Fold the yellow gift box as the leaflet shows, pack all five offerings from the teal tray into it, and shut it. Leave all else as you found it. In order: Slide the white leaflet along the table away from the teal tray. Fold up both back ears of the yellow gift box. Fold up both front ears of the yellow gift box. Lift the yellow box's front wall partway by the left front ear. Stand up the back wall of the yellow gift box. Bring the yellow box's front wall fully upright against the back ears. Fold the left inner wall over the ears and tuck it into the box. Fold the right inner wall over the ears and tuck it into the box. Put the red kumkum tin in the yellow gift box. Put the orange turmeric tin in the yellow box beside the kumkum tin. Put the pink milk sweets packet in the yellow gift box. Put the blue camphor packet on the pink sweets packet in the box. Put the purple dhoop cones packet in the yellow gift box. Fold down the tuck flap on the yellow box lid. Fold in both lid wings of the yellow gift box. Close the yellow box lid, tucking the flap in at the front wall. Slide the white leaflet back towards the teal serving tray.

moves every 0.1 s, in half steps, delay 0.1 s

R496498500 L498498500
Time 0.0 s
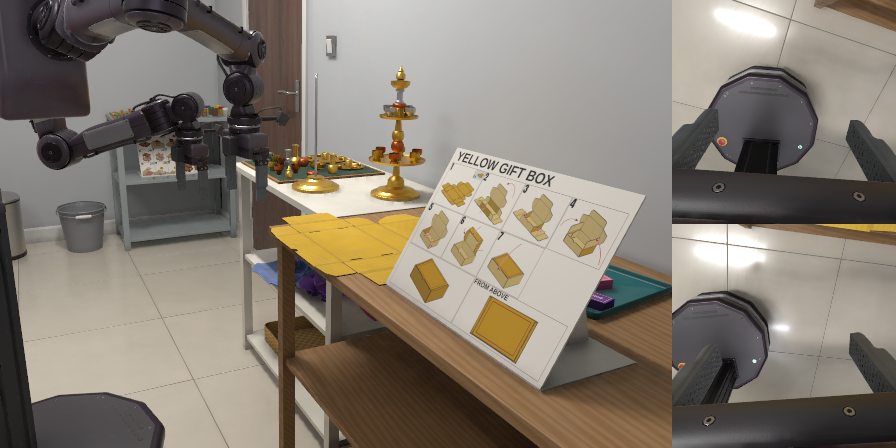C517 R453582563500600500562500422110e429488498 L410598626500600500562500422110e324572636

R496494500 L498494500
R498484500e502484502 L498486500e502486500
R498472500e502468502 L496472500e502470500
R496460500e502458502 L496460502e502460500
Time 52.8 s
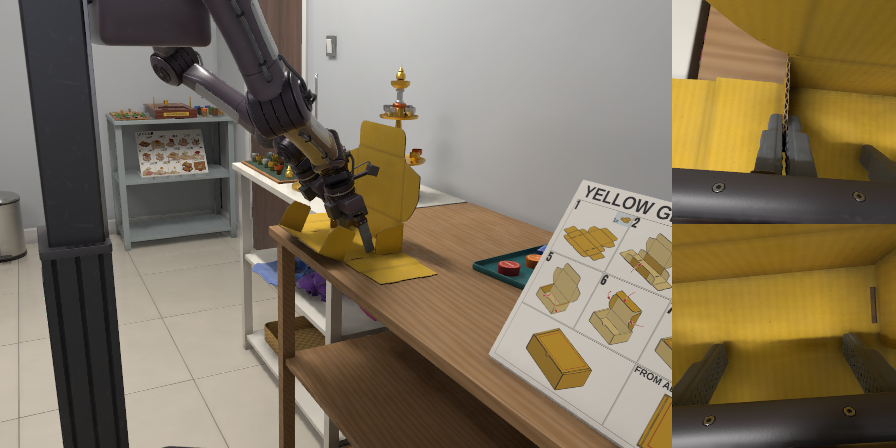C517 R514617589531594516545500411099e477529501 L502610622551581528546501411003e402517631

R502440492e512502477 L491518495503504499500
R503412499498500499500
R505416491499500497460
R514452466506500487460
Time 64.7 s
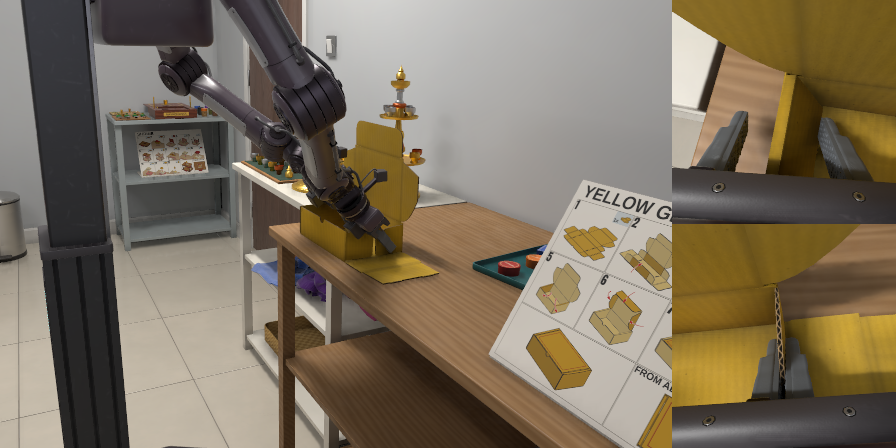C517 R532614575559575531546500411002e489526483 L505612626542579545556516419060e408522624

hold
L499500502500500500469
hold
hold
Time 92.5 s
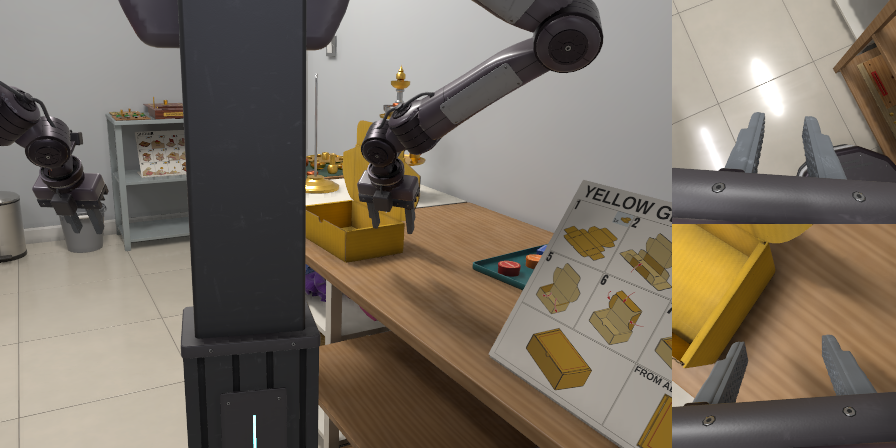C517 R533596552519587545590502457063e584499485 L383592529503585553600500495032e339487446

R602504481497536503500e516468476
R601506483497536503500e511474472
R600506481496538501500e505484470
R600504481496538501500e501492469
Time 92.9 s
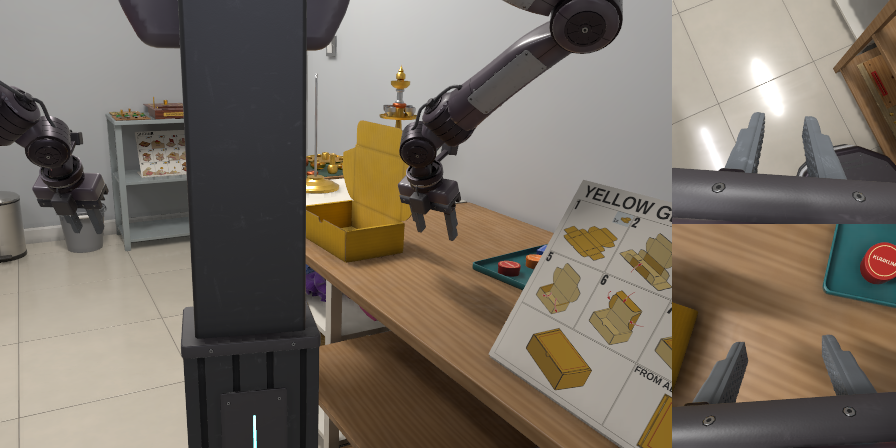C517 R556597548528589535575502434063e588492479 L383592529502585553600500495032e339487446

R598504480496538501500e498500466
R601504479496538501500
R592504480498534501500
R557502486498522501500
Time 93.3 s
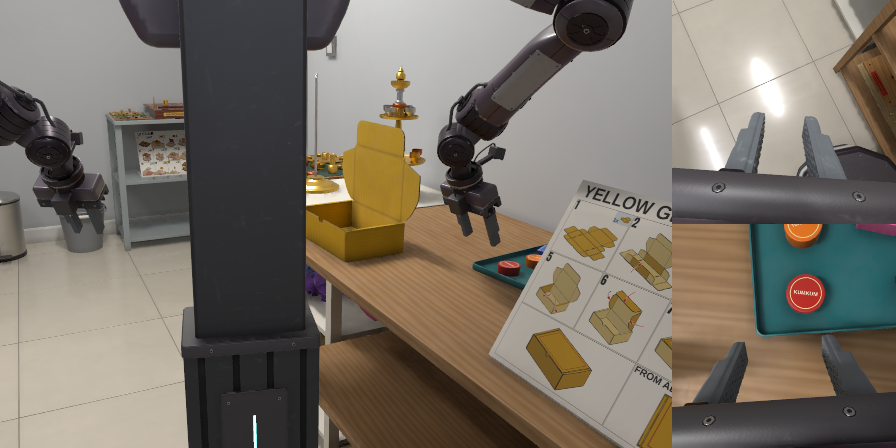C517 R578598544536590523554500416063e587491471 L383592529503585553600500495032e339487446

R518500495
hold
hold
hold
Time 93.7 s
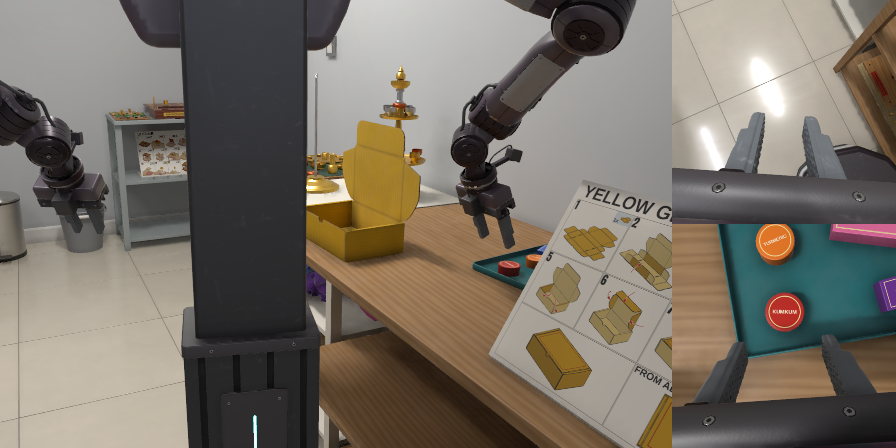C517 R582599543537591520548500412063e586493469 L383592529502585553600500495032e339487446

hold
R498498499
R496498501
hold
hold
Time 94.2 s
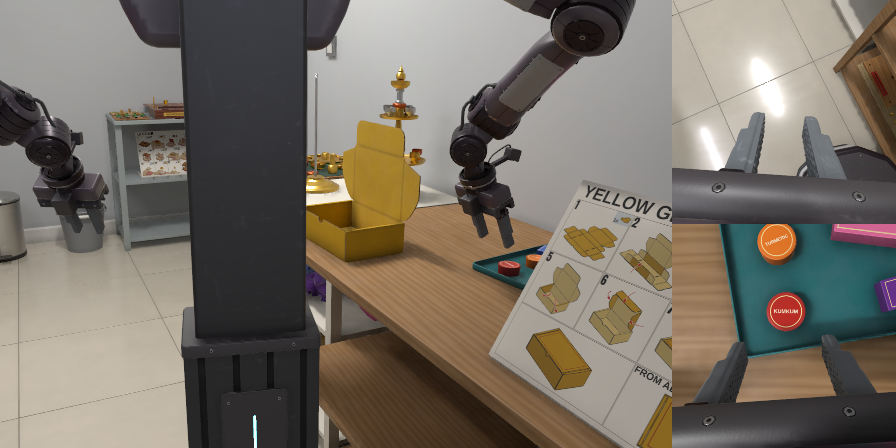C517 R582599544537591520548500412063e586493469 L383592529502585553600500495032e339487446

hold
R516524503
R533548510e497516524
R536552513
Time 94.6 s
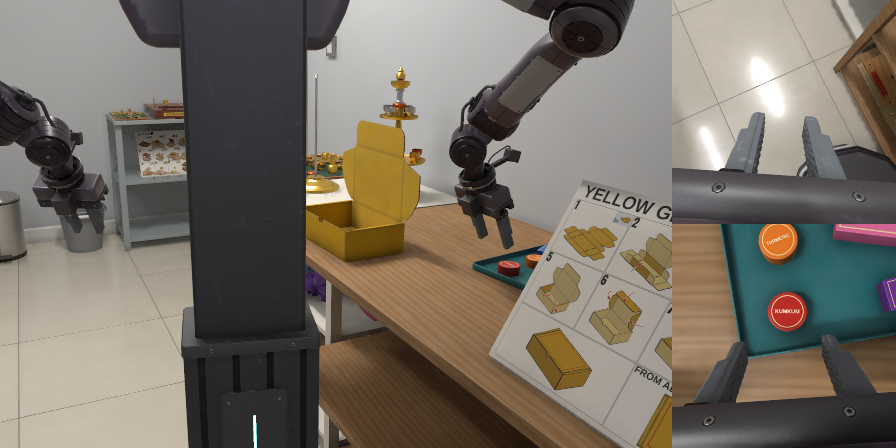C517 R583601544537591520548500412063e586494469 L383592529503585553600500495032e339487446

R532546512
R521536506
R513526504
R511522504
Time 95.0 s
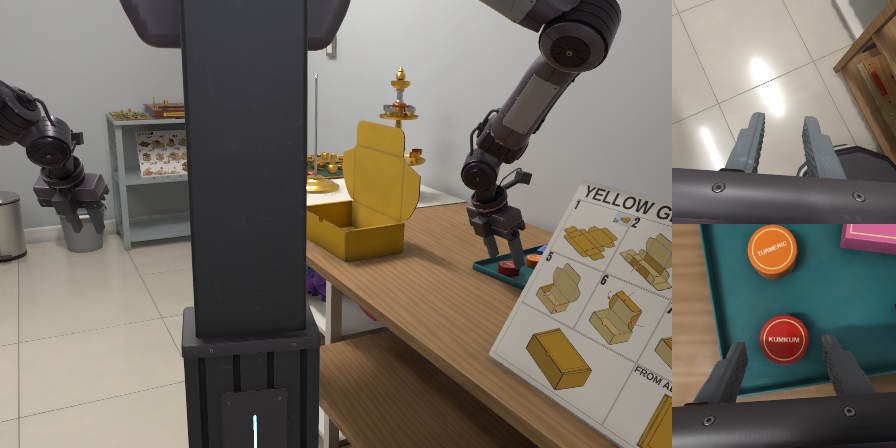C517 R590611547537591520548500412063e584499474 L383592529502585553600500495032e339487446

R511520505
R507512504
hold
hold
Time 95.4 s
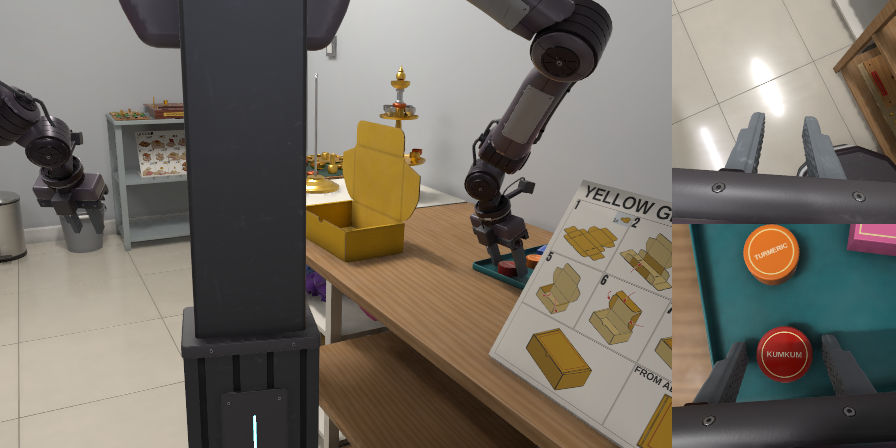C517 R592616548537591520548500412063e582502475 L383592529502585553600500495032e339487446

R499498496501500498495
R501498498
hold
hold
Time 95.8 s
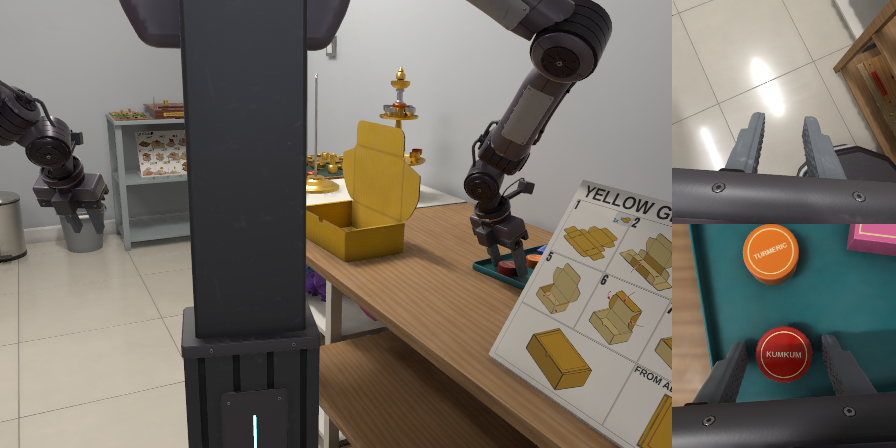C517 R592616548537591520548500412063e582502475 L383592529502585553600500495032e339487446

R499498498500500500495
hold
R501498498502500501495
hold
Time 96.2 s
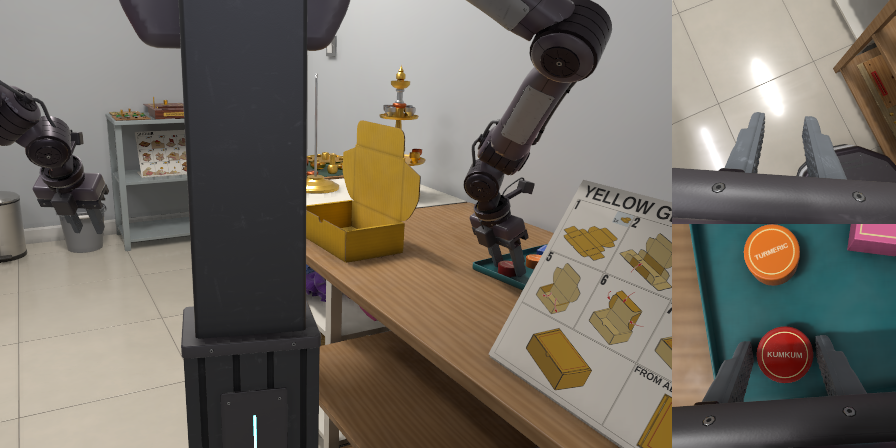C517 R592616548537591520548500412053e582502475 L383592529502585553600500495032e339487446

R501500498500500500495
hold
R499498498500500500495
hold
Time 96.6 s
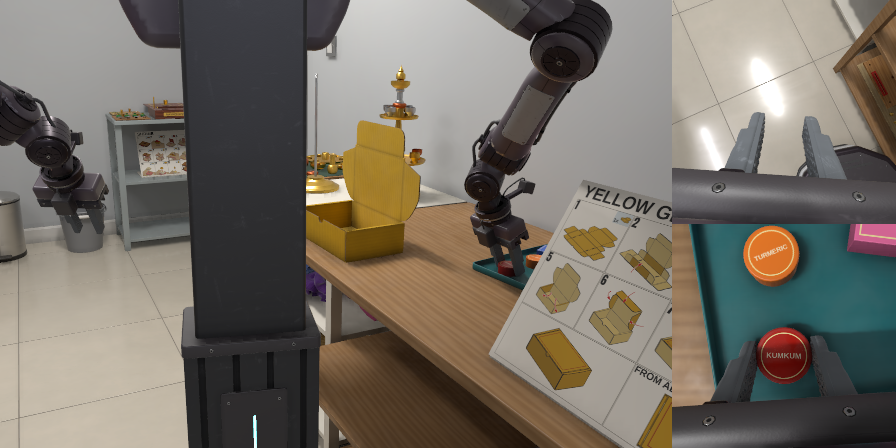C517 R592616548537591521548500412044e582502475 L383592529502585553600500495032e339487446

hold
hold
R491470495
R481440488e522460488
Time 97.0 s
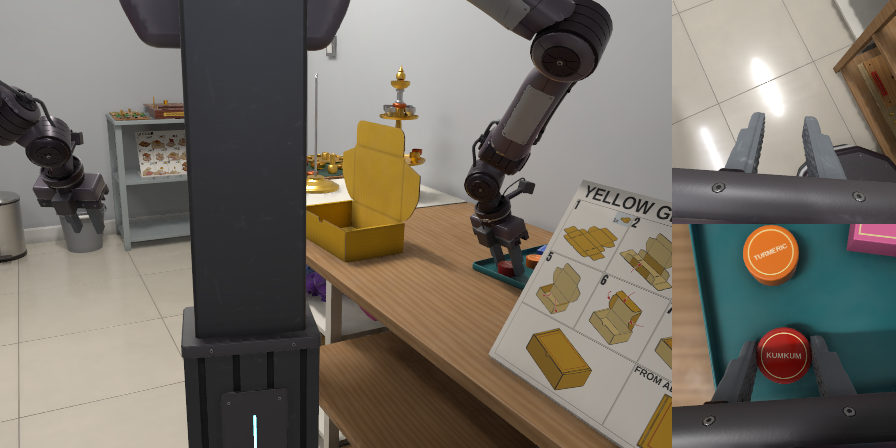C517 R592615548537591520548500412044e582502475 L383592529502585553600500495032e339487446

R463428478e524452482
R444430472e513464477
R427440473e503484476
R415452478e493506481
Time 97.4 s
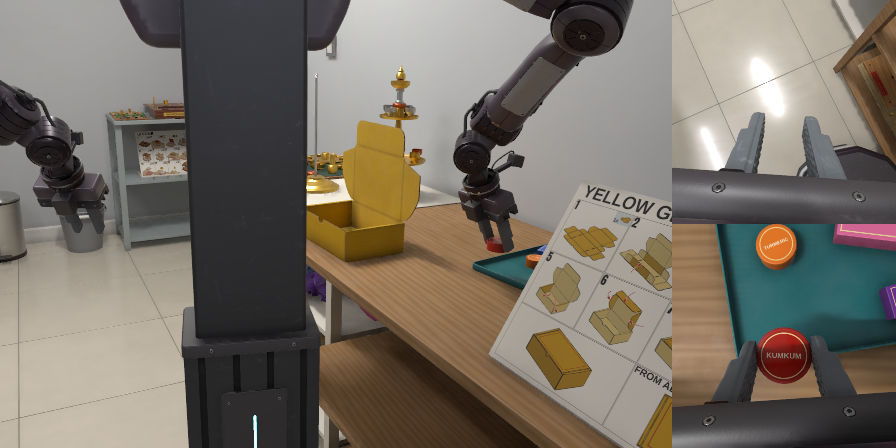C517 R582600544537591521548500412044e587493471 L383592529502585553600500495032e339487446

R407466488e483528488
R405476502e472550496
R405486517e461570505
R405494529e450582514
